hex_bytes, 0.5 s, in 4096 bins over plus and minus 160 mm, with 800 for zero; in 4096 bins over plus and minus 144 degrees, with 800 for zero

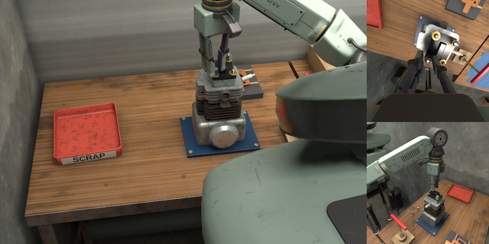R 62 598 875, 0 100 0, 90 0 43, 20. Base. Camera 846, -1 66 75, 100 2 0

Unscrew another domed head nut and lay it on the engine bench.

7EB8068047FF806B24D43800800800
